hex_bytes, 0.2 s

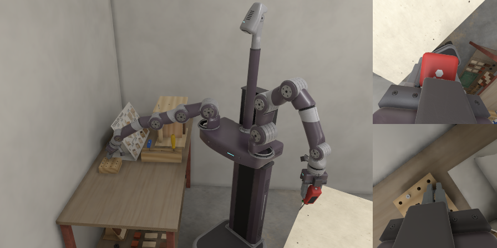R -518 1083 1657, -43 87 26, 50 -1 87, 8. L 539 859 1007, 0 100 0, -100 0 -1, 46. Base. Camera 1908, 0 45 89, 100 0 0

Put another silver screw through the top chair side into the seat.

8298057BC800800800FF68008008008008008009E7800800800
